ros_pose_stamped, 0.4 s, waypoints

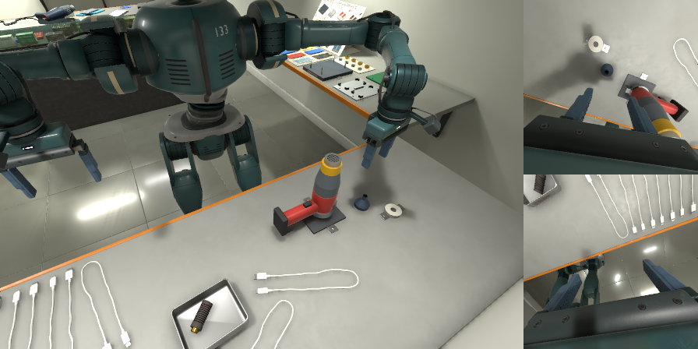R 332 -347 268, 0 0 -100, 0 -100 0, 110. L 447 356 201, -1 1 -100, 26 -97 -1, 62. Base. Camera 824 -105 642, -67 26 -69, 37 93 -1
right_pose: {position: {x: 0.3322, y: -0.3472, z: 0.2681}, orientation: {x: -1.000, y: 0.000, z: 0.000, w: 0.000}}
right_gripper: {position: 0.1100}
left_pose: {position: {x: 0.4475, y: 0.3564, z: 0.2013}, orientation: {x: -0.991, y: -0.132, z: 0.004, w: 0.003}}
left_gripper: {position: 0.0623}
base: {forward: 0.0000, left: 0.0000, turn_left: 0.000}

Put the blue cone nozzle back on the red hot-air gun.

right_pose: {position: {x: 0.3323, y: -0.3473, z: 0.2679}, orientation: {x: -1.000, y: 0.000, z: 0.000, w: 0.000}}
left_pose: {position: {x: 0.4490, y: 0.3743, z: 0.0462}, orientation: {x: -0.991, y: -0.132, z: 0.004, w: 0.004}}
base: {forward: 0.0000, left: 0.0001, turn_left: 0.000}
